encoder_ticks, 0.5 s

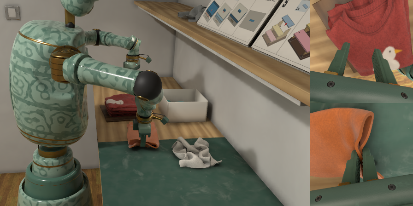R joints 101 42 -124 123 -125 57 -104, 384 -140 30, 2 22 -98, -9 -97 -22, 7. L joints 86 70 -78 129 121 -112 65, 394 296 161, 0 0 -100, -50 -87 -1, 40. Torso joints 272. Base. Camera 137 -1417 693, 21 92 -35, 98 -20 5
3199,2525,632,3447,623,2698,870,7,3023,2840,1163,3510,3430,770,2786,40,272,0,0,2048

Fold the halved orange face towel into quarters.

3281,2437,678,3459,699,2812,880,7,3022,2841,1163,3510,3429,771,2785,40,273,0,0,2048
